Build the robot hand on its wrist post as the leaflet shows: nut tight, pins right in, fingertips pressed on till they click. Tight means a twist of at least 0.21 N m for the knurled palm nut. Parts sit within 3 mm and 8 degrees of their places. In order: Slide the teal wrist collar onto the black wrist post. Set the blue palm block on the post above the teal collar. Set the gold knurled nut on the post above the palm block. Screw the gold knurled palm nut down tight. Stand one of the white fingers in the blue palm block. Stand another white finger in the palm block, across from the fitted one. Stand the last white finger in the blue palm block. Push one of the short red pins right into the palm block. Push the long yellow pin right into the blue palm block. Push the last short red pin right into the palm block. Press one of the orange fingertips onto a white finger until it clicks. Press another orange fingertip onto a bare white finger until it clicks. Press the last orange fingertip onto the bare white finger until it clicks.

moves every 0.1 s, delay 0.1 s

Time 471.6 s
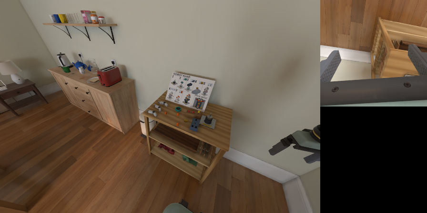C539 R627604302498600507403497525110e559523243

hold
B505500500
B517500500
B533500501
B546500501
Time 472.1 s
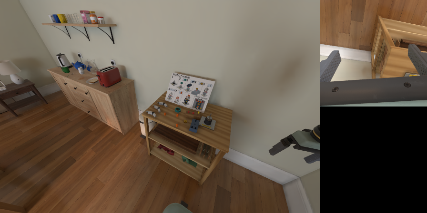C539 R627604302498600507403497525110e559523244

B552500501
B550500500
B543500500
B531500501
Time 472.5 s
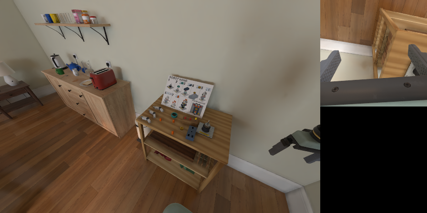C539 R627605301498600507403496524110e559523243

B515500501
hold
hold
hold
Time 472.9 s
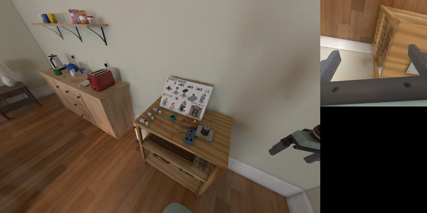C539 R627604302498600507403496525110e559523243

hold
hold
R492504509501498500472
R484509520502496501500
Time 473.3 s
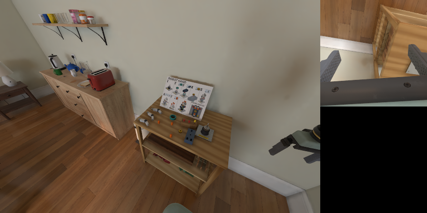C539 R626605302498600507403496524110e559523243

R476513531503495501500
R471516538504493501500
R467517541504492502500
R467517541504493502500
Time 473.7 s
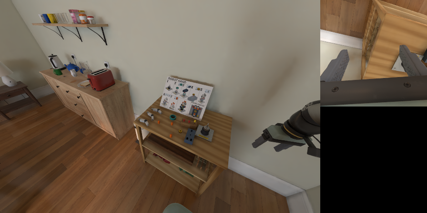C539 R615611317495599512401494515082e559524246

R468517541505493501500
R467516541505493501500
R467517541505493501500
R468517541505492501500
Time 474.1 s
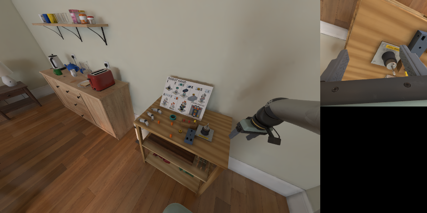C539 R598620337491598518400491502082e563526255

R468517541505492501500
R467517541505493501500
R467517541505493501500
R468516541506493501500
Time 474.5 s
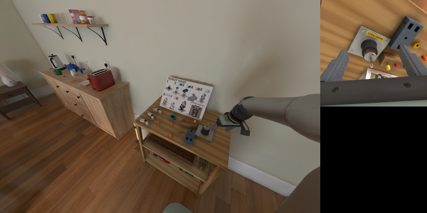C539 R584627356488596523401490489082e566530266

R468517541506493500500e508512526
R467517541505493500500
R468517541505493500500
R468517541506493500500
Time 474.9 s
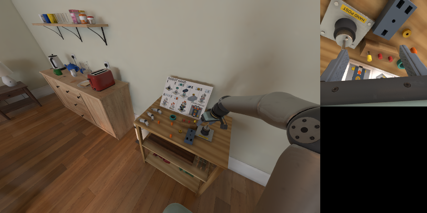C539 R571634372485595528403490479082e568534275

R468516541506493500500
R468516541506493500500
R468517541506493500500
R469517541506493500500
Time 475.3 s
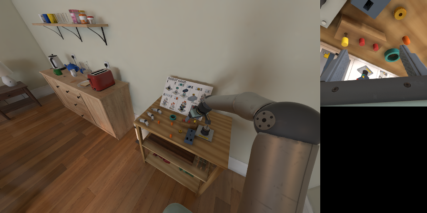C539 R554643393481592535406493466082e566546293

R469517541506494500500e494527530
R468517541506494499500e492529530
R468516540506493499500
R470515538506493499500
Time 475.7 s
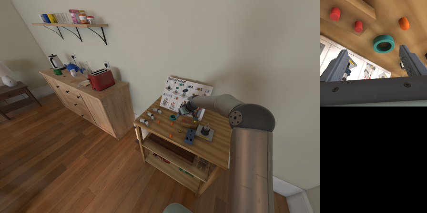C539 R541649409478589540410496457082e564555303

R477512531505495500500
R484508521504497500500
R493504511
hold
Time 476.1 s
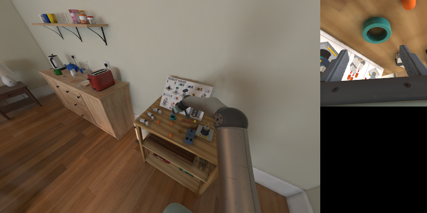C539 R532654421475587543413500451082e559566313

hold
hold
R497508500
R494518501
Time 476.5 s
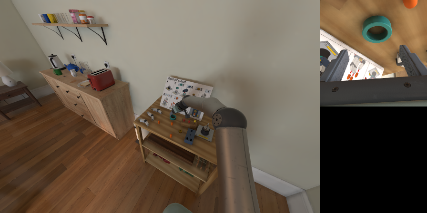C539 R532655421475586544413500451082e558568314

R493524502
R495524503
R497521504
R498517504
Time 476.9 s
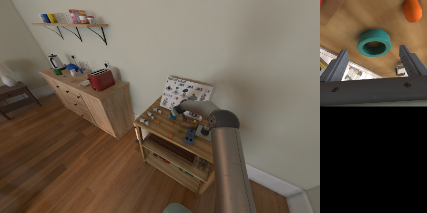C539 R529665422475587544413500451082e557572317

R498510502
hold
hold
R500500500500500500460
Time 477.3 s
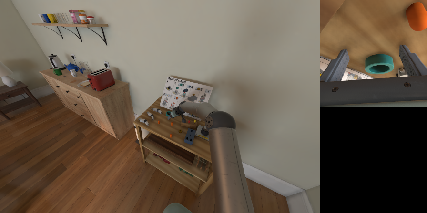C539 R529668423475586544413500451082e556575319

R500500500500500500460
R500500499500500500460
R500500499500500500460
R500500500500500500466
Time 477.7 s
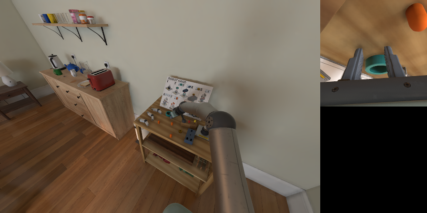C539 R529668423476586544413500451004e557575318

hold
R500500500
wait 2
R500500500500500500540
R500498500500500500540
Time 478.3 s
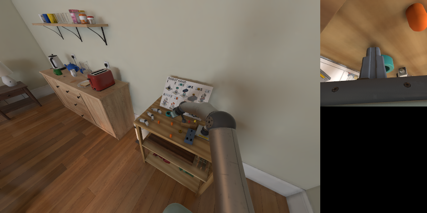C539 R529668423476586544413500451019e557575318

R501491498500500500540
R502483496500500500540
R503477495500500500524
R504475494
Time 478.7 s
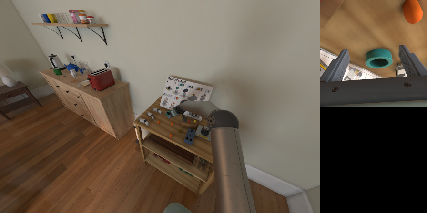C539 R530662422476586544413500451083e557570316

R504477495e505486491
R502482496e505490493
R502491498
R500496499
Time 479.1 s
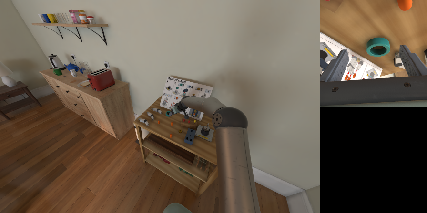C539 R531654420476586544413500451083e558566313

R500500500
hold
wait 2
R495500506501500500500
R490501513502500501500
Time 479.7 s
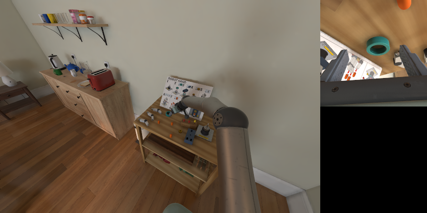C539 R531654420476586544413500451083e558565313

R485502519503500502500
R484501522503500502500
R486501519503500501500
R490501513503500501500
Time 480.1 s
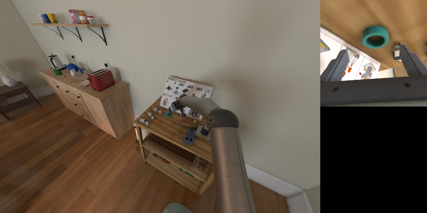C539 R524654428473584547413500451083e554573318

R495500506
hold
hold
R501500500
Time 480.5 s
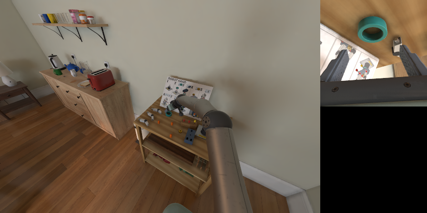C539 R522654431473583549413500451083e553575319

R500502501
R499509503
R498517505
R497523506
